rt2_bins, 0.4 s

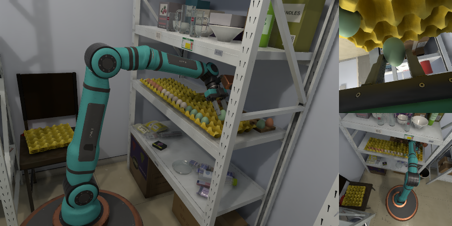R 115 -667 1002, -68 -20 -71, 27 -96 1, 40. Base. Camera -827 -140 1410, 89 -24 -39, -22 -97 10

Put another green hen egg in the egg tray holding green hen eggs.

0 118 162 100 128 128 128 167 128 128 128
